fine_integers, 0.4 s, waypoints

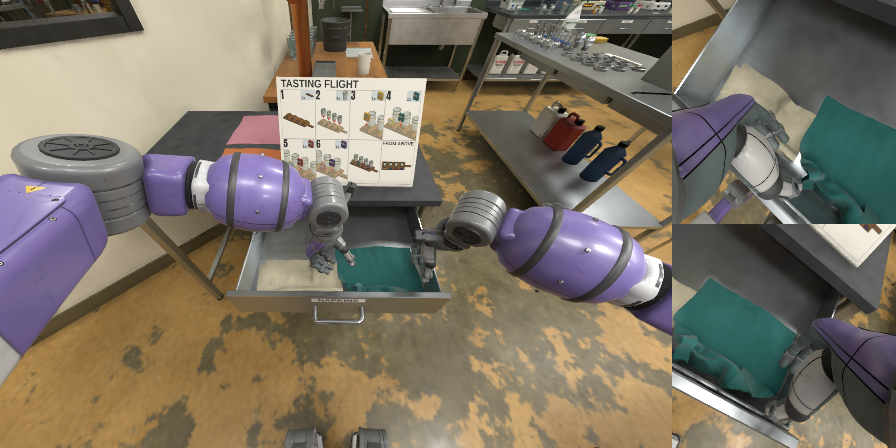R 423 -206 845, -34 1 -94, 94 -1 -34, 48, tips 15 15 125, 21 79 125, 4 79 126, -13 79 122. L 442 -12 841, -18 -53 -83, -32 -77 55, 48, tips 15 -15 124, 21 -78 125, 4 -79 126, -12 -79 122. Base. Head 0 50. Camera 156 0 1330, 64 0 -77, 0 -100 0
42323,-20612,84474,-20417,-20216,3515,4831,1480,1526,12470,2078,7851,12542,351,7862,12590,-1281,7872,12172,44240,-1165,84109,25096,-4840,-1014,4809,1474,-1523,12393,2088,-7807,12522,352,-7858,12552,-1235,-7865,12195,0,0,0,-11,8712

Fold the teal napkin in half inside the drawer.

43551,-20588,85406,-20830,-20632,2815,4856,1493,1500,12471,2074,7866,12539,355,7869,12586,-1277,7881,12169,45516,-421,85315,25719,-8142,-1468,4814,1480,-1518,12394,2085,-7813,12520,356,-7863,12548,-1231,-7870,12191,-1,4,0,-20,8712
